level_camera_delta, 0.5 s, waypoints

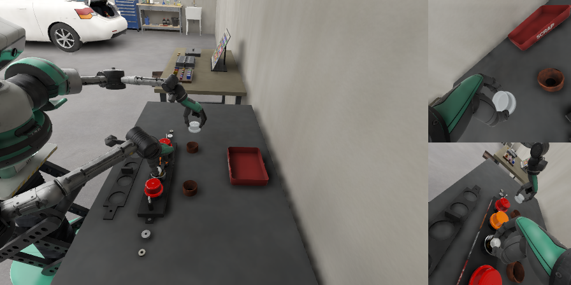R -170 524 559, 1 100 0, 13 -1 99, 15, tips 15 32 124, 24 64 126, 6 61 125, -10 43 55, -22 42 50. L -68 538 891, 0 100 0, -100 0 -3, 42, tips 15 -18 124, 24 -75 125, 7 -75 125, -10 -41 57, -22 -41 52. Base. Camera 596, 3 58 81, 100 -5 0

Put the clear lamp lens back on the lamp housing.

R500507499500516500485t505521493i497483494m500495498r500501501l500500500 L500500500500500500485t502469491i499516496m499515495r500498499l500499499 B500500500
